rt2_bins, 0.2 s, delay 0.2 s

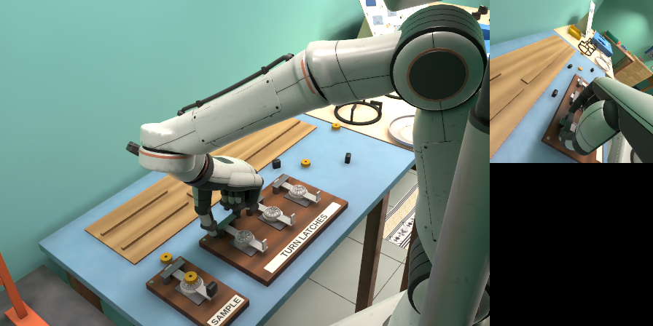R 440 212 54, 0 0 -100, 41 -91 0, 29, tips 21 32 177, 21 101 178, 9 64 89, -14 61 80, -31 59 72. Base. Camera -288 490 736, 75 -34 -57, -44 -90 -4

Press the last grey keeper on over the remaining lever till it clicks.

0 128 128 127 128 128 128 229 128 128 128 128 128 128 128 128 128 128 128 128 128 128 128 128 128 128
